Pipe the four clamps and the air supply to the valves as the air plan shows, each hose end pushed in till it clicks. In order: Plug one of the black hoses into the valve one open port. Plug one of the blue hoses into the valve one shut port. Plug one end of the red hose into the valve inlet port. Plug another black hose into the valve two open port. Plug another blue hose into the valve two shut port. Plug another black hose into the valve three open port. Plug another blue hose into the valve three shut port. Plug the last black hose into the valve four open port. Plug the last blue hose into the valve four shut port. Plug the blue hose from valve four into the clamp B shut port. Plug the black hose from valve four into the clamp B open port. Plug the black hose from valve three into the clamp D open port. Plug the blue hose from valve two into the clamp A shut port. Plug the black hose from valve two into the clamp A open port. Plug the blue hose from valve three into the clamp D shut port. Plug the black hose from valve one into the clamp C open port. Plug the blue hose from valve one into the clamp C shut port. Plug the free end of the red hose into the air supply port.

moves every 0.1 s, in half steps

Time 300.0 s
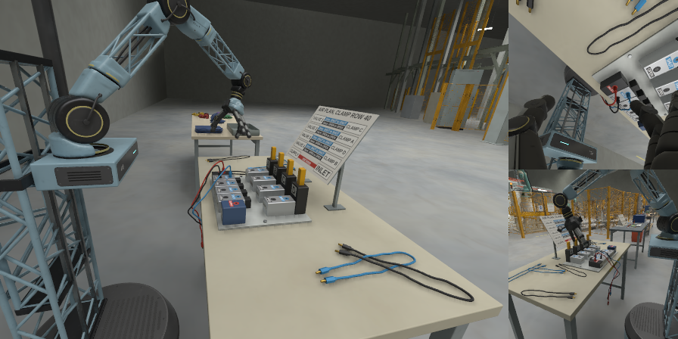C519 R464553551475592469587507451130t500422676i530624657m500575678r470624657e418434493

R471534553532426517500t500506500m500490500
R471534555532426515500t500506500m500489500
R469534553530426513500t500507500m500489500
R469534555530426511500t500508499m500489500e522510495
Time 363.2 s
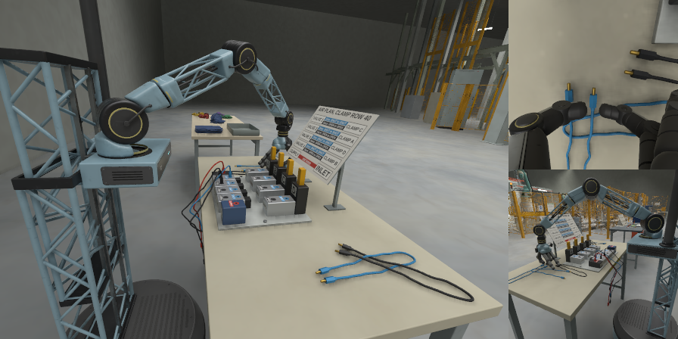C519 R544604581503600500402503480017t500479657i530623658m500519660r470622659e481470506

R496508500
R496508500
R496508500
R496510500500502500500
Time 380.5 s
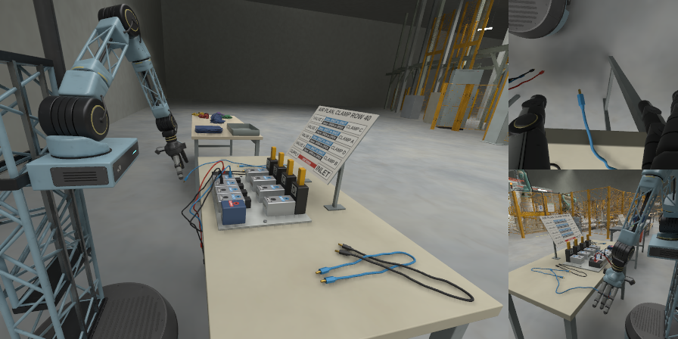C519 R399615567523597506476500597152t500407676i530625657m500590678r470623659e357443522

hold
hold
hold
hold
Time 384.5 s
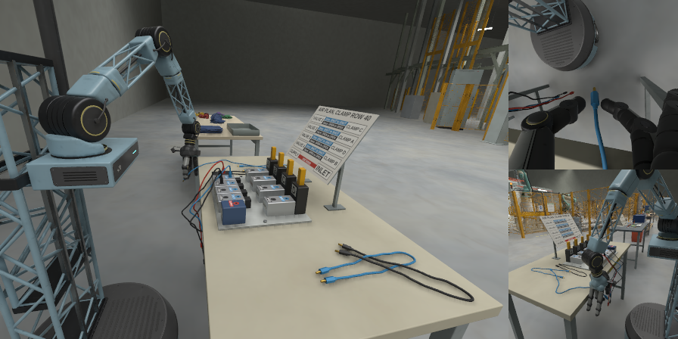C519 R408622564496594467496533594025t500475676i530620661m500523678r470623659e387458531

Ri500505496
Ri500505496r500501499
Ri500503497
hold
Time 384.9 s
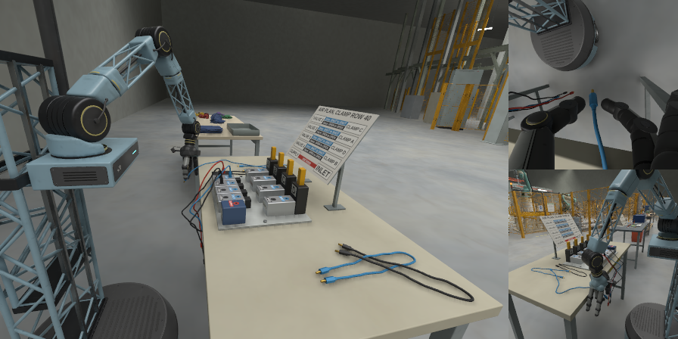C519 R408621564496594467496533594026t500474676i530623659m500524678r470625657e387457531

Ri500502498
hold
hold
hold
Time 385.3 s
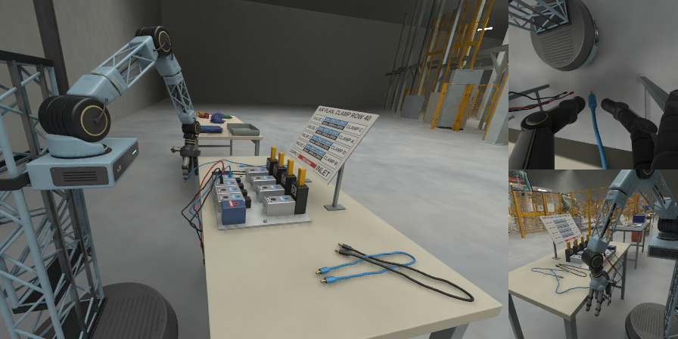C519 R408621564496594467496533594026t500474676i530623659m500524678r470625657e387457531

hold
hold
hold
hold
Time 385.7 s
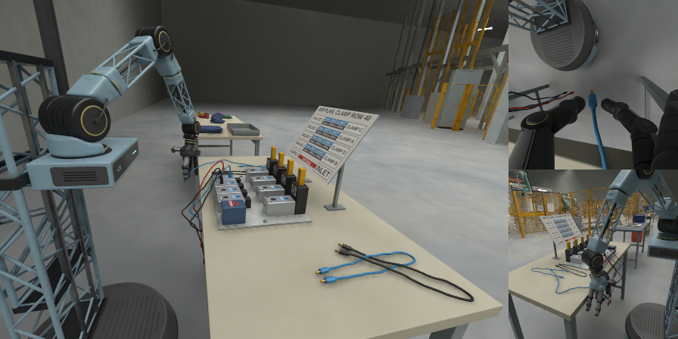C519 R408621564496594467496533594026t500474676i530623659m500524678r470625657e387457531

hold
Rt500501500i500502498m500499500
Rt500505500m500495500
R500500500
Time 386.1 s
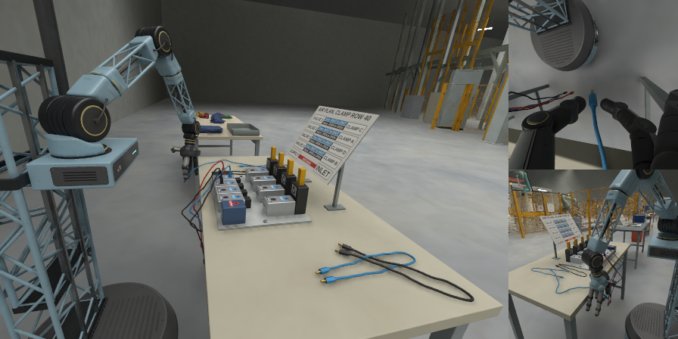C519 R408621564496594467496533594021t500477676i530622659m500521678r470625657e387457531

Rt500505500m500495500
Rt500505500m500495500
Rt500505500m500495500
Rt500505500m500495500
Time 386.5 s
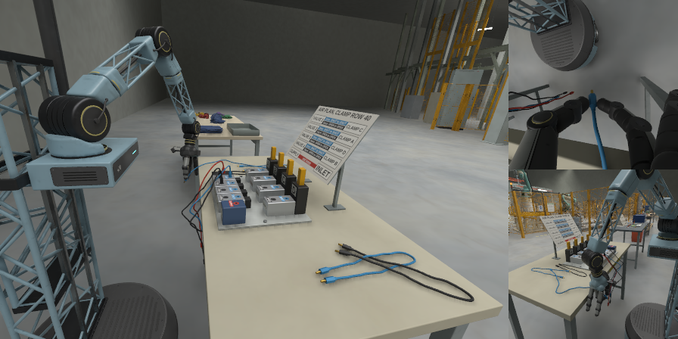C519 R408622564496594467496533594011t500482676i530622659m500516678r470625657e387458531

Rt500501500m500499500
Rt500510495i500501499m500483492r500497503
Rt500522489i500497502m500465481r500494505
Rt500531482i500494505m500454469r500493506
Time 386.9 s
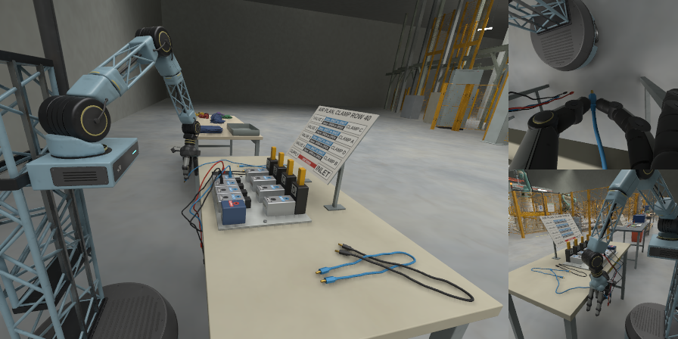C519 R408622564496594467496533594006t500484675i530618663m500514677r470621660e387458531

Rt500530483i500493506m500455470r500492506
Ri500495504m500455470r500492506
Ri500495503r500492506
Ri500496503r500492505
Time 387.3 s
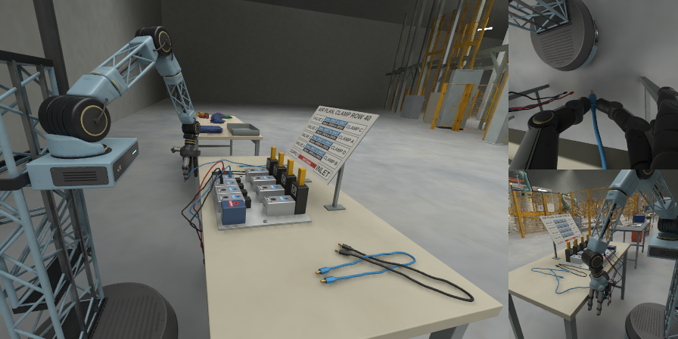C519 R408622564496594467496533594006t500485674i530610669m500514677r470612667e387458531

Ri500497502r500492505
Ri500496503r500492505
Ri500498501r500492505
hold
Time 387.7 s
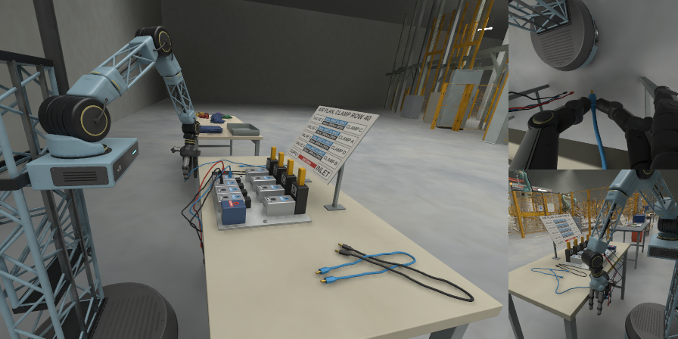C519 R408622564496594467496533594006t500485674i530607671m500514677r470602674e387458531

hold
R498494500i500497501
R496484498i500496502
R496468498i500495503
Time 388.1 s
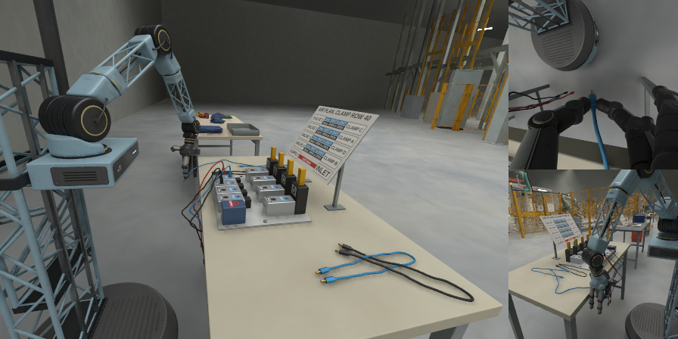C519 R407620564496594467496533594006t500485674i530604672m500514677r470600675e387456531

R496450498502500500500t500529484i500494503
R498428498504500500500
R502408498506500500500
R512390501508500499500i500497501
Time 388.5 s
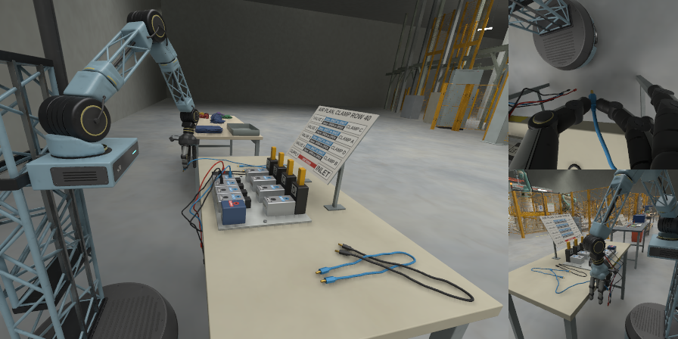C519 R407605564497595470496530595006t500485674i530598675m500514677r470600675e385445522

R522380505510500499500
R534374506512502499500i500497501e491428420
R543374507512502499500
R547376509512500499500
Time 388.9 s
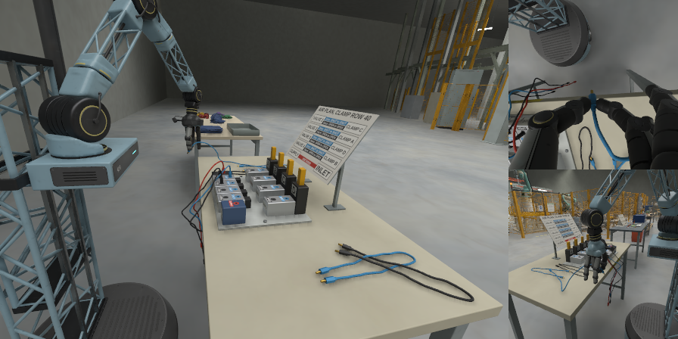C519 R415575565497598480497520598006t500485674i530595676m500514677r470600675e384429505

R553378511512500497500
R557378512512500497500
R555376514512500499500
R557378512512500499500
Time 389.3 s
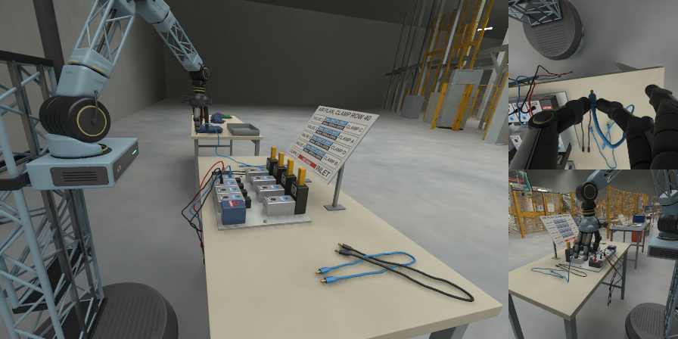C519 R427549568499599490497510599006t500485674i530594676m500514677r470600675e384420489

R555378511512502499500
R545384507510512499500
R536392502506522500500
R522402495502538502500e486486473
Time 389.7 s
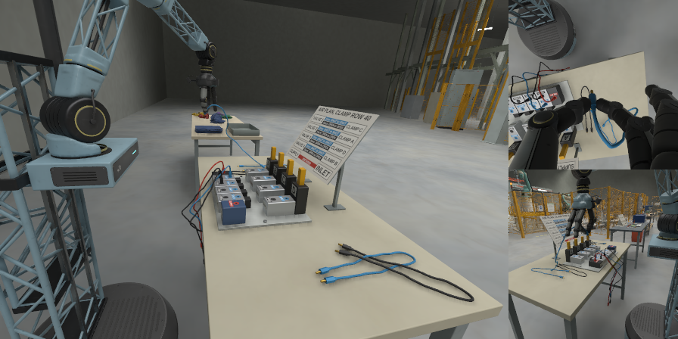C519 R436524569498600497509503600006t500485674i530594676m500514677r470600675e384415478

R507410488498554504500e482488477
R491422481494568506500e483490481
R480432475490578507500
R476440471484584507500
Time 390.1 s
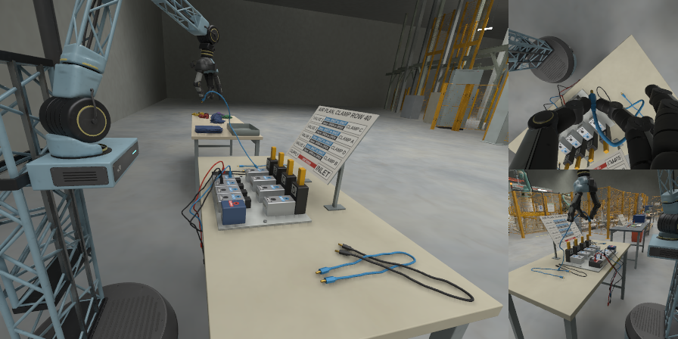C519 R433508565492600495557509581006t500485674i530594676m500514677r470599675e380412473

R474444468482586507500
R476454463480584505500
R477464457478584505500
R481474449476584504500
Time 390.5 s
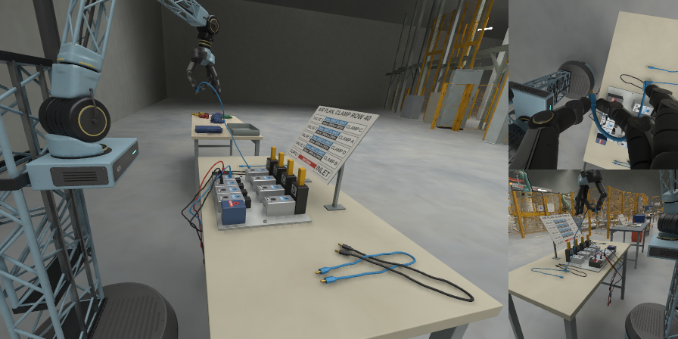C519 R428498556483598489594520529006t500485674i530594676m500514677r470599675e377410469

R486484441474586502500
R488492433472586502500
R491500428470586500500
R495506424468586498500
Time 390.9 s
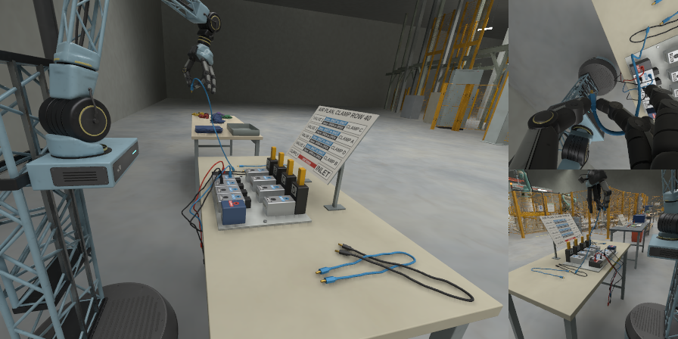C519 R425497541473595484591519462006t500485674i530594676m500514677r470599675e376408463

R493508422466584496500
R495508422466580496500
R499512416466572496500
R504518410470562496500
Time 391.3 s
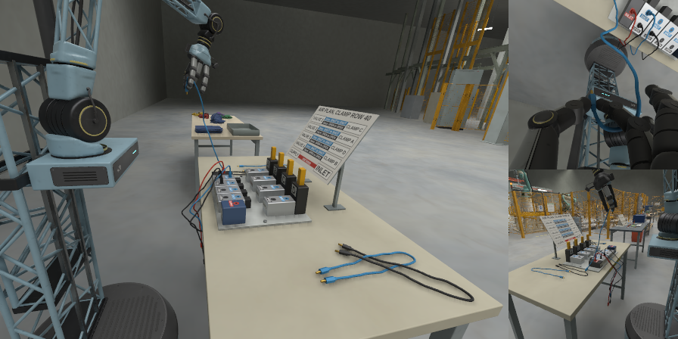C519 R424498526466592480560504420006t500485674i530594676m500514677r470599675e374406456

R512526401476548496500
R519532395482534497500
R529538388488520499500
R535544384494508498500
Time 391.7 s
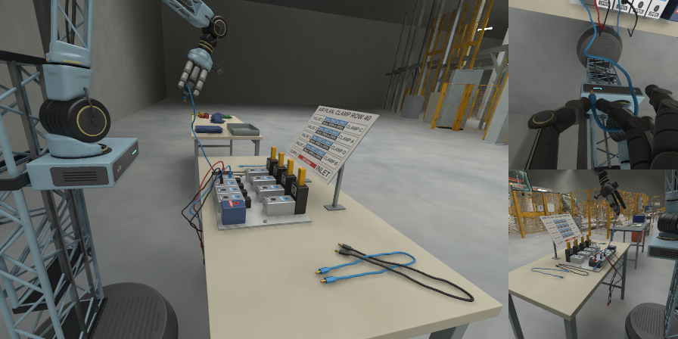C519 R429506501461589478534491406006t500485674i530594676m500514677r470599675e373405446

R535552388
R533560398498498498500
R533574418
R532588440
